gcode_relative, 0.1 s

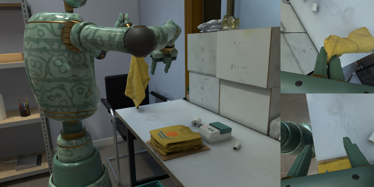R 412 -205 1077, 1 55 -83, 100 -1 1, 60. L 478 226 1189, 25 -51 -82, -49 66 -56, 4. Base. Camera -53 -1160 1228, 34 91 -24, 93 -37 -6

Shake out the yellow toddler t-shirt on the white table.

T1 G91 G1 X-1.0 Y-7.2 Z-1.5 A-0.8 B0.0 C0.0 S55.8
T2 G91 G1 X-0.1 Y-6.4 Z-11.7 A0.0 B0.0 C0.0 S6.6
